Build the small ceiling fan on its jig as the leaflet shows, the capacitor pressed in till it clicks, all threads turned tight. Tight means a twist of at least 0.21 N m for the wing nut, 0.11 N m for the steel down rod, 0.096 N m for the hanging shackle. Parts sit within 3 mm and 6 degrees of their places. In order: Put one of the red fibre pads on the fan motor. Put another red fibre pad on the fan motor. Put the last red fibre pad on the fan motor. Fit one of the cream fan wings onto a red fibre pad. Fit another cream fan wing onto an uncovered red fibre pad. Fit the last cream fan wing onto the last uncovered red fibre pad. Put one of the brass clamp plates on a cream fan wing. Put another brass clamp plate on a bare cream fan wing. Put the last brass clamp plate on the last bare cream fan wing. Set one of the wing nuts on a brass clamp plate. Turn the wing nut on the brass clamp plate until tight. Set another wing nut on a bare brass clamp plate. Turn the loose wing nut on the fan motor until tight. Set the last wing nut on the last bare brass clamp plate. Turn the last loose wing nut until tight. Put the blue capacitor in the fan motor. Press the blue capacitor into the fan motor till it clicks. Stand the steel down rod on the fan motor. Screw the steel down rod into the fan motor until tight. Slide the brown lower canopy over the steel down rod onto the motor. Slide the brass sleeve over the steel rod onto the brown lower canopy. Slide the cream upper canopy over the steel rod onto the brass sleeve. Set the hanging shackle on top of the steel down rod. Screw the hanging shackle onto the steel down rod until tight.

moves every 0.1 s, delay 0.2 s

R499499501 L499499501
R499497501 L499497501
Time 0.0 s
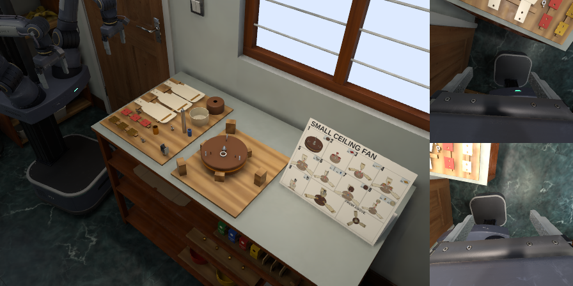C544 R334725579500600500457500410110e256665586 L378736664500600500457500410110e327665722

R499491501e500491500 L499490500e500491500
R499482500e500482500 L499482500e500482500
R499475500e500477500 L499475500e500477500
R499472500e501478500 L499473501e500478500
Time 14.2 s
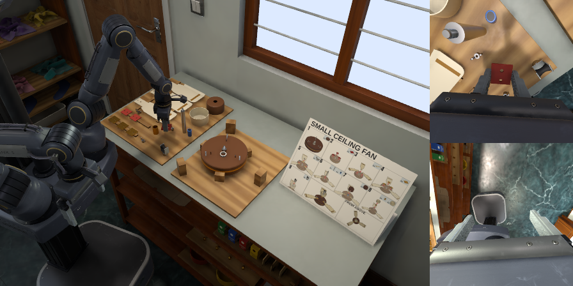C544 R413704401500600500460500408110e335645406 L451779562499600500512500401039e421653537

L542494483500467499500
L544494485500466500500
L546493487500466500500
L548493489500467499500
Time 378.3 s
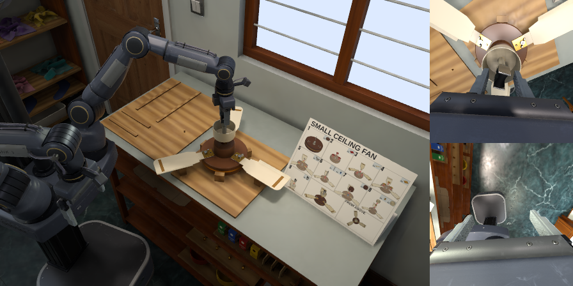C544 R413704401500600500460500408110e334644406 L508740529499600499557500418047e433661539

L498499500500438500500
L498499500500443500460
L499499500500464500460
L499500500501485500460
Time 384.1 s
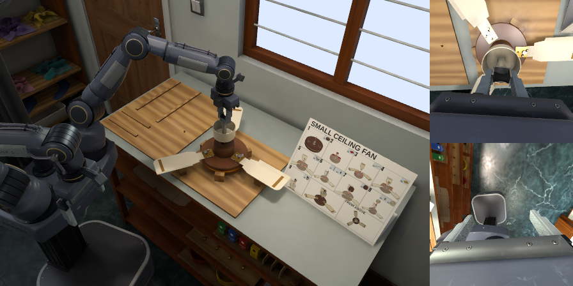C544 R413704401500600500460500408110e335644406 L508740529499600500548500412034e433661540

L499499500499562500500
L499499500499562500500
L499499500499562499500
L499499500499561500500e502506513
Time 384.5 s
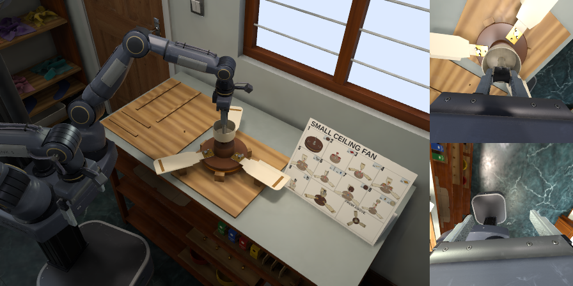C544 R413704401500600500460500408110e335644406 L508740529499600500451500413034e433662544

L499499500499562500500
L498499500499559500514
L499499500499538500500
L499499499499517500500
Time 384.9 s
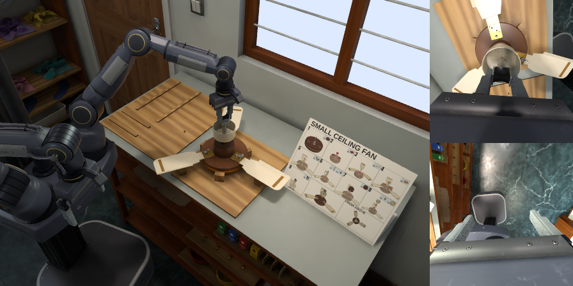C544 R413704401500600500460500408110e334644406 L508740529500600500404500472033e434664549

hold
hold
hold
hold
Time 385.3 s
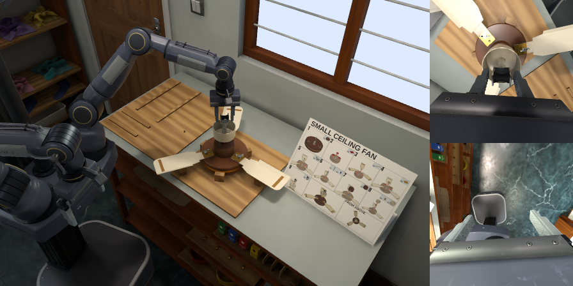C544 R413704401500600500460500408110e334644406 L508740529500600499400500496048e434665550

hold
L498499501500475500500
L498499500500450500500
L499499500500438500500
L499499500500439501500
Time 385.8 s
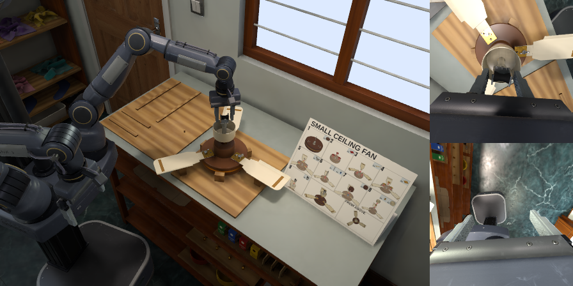C544 R413704401500600500460500408110e334644406 L508740529500600499412500453048e433664548

L499499500500437501500
L499499499500438500500
L499499500500437500500
L498499500500438500500
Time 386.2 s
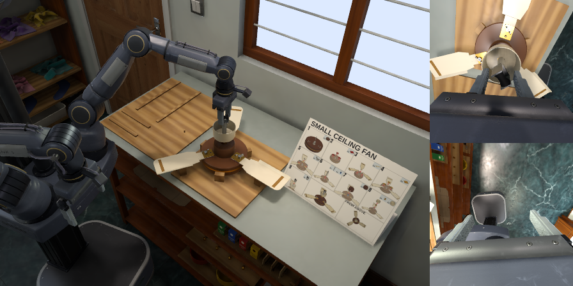C544 R413704401500600500460500408110e335644406 L508740529500600499471499404048e433662544

L498499500501437501500
L499499500501437501500
L499499500500438500500
L499499500500439500500
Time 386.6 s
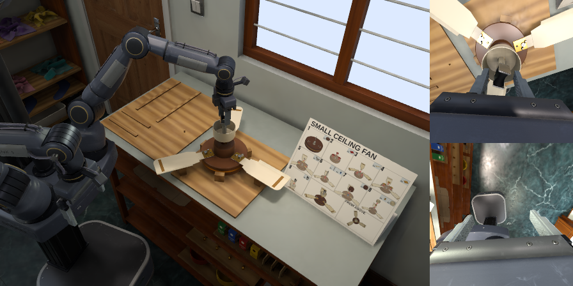C544 R413704401500600500460500408110e334644406 L508740529499600499566500424048e433661539

L498499500500437500500e500499492
L499499500500441500460
L499499501500462500460
L499499500500485500460
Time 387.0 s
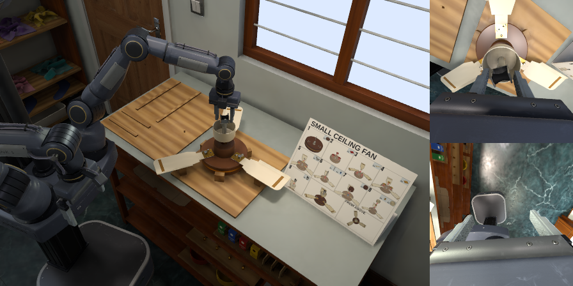C544 R413704401500600500460500408110e334644406 L508740529500600499600500499048e432660535

hold
L499500500500500500466
hold
L499500500500504500500
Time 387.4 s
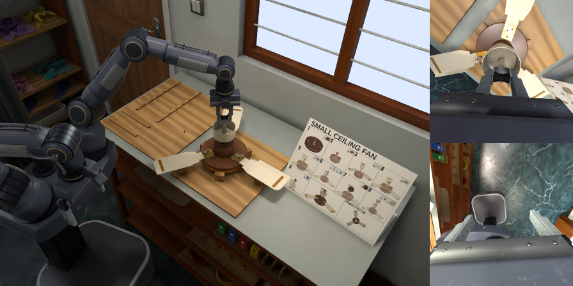C544 R413704401500600500460500408110e334644406 L508740529500600499600500504033e432660535

L499500500500525500500
L499500500500548500500
L498500500500559499500
L498500500500561499500
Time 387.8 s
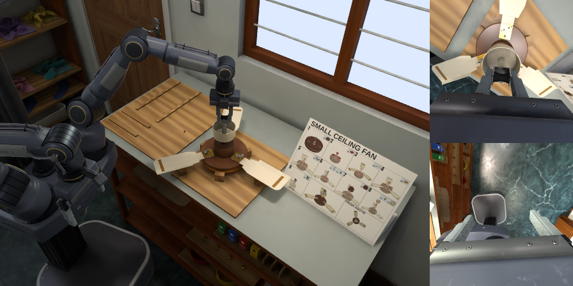C544 R413704401500600500460500408110e335644406 L508740529499600499592500460033e433660536

L499500500499561500500
L499499500499563499500
L498499500499562499500
L498499500499561500500
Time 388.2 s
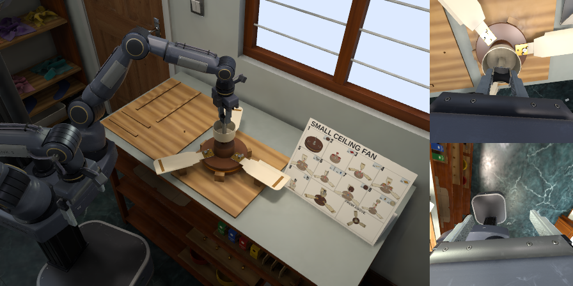C544 R413704401500600500460500408110e334644406 L508740529499600500537500407033e433661541

L498499500499561500500
L498499500499561500500
L498499500499563500500
L498499500498562500500
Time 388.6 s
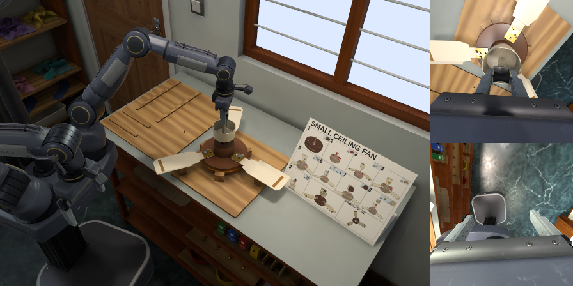C544 R413704401500600500460500408110e334644406 L508740529500600500442500419033e433662544

L498499500498562500500
L498499500499558500515
L499499500499537501500
L499499500499516501500
